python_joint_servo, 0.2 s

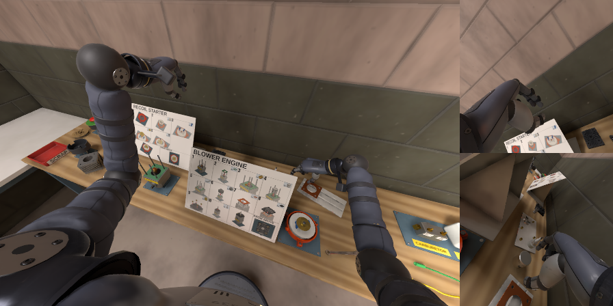R joints 36 16 -9 67 60 -83 -75, 615 -185 954, 13 10 -99, 23 97 13, 44, tips 15 7 124, 15 87 126, 6 44 74, -10 40 66, -21 40 59. L joints 48 32 2 128 32 -104 18, 539 300 1344, 50 0 -87, -87 0 -50, 17, tips 15 -27 123, 23 -54 125, 5 -66 125, -10 -41 61, -22 -40 55. Torso joints 843. Base. Camera 128 22 1555, 66 19 -72, 27 -96 0
right.servo_j([0.622, 0.277, -0.156, 1.161, 1.042, -1.446, -1.315])
right.gripper.move(0.044)
right.move_thumb(0.015, 0.007, 0.124)
right.move_index(0.015, 0.087, 0.126)
right.move_middle(0.006, 0.044, 0.074)
right.move_ring(-0.010, 0.040, 0.066)
right.move_little(-0.021, 0.040, 0.059)
left.servo_j([0.831, 0.554, 0.035, 2.230, 0.555, -1.817, 0.315])
left.gripper.move(0.017)
left.move_thumb(0.015, -0.027, 0.123)
left.move_index(0.023, -0.054, 0.125)
left.move_middle(0.005, -0.066, 0.125)
left.move_ring(-0.010, -0.041, 0.061)
left.move_little(-0.022, -0.040, 0.055)
torso.move(0.843)
base.move(0.000, 0.000, 0.000)

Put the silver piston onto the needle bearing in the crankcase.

right.servo_j([0.729, 0.235, -0.190, 0.977, 1.063, -1.454, -1.420])
right.gripper.move(0.045)
right.move_thumb(0.015, 0.007, 0.125)
right.move_ring(-0.010, 0.040, 0.065)
left.servo_j([0.833, 0.554, 0.033, 2.233, 0.556, -1.821, 0.317])
left.gripper.move(0.018)
left.move_thumb(0.016, -0.028, 0.123)
left.move_ring(-0.010, -0.041, 0.060)
left.move_little(-0.021, -0.040, 0.056)
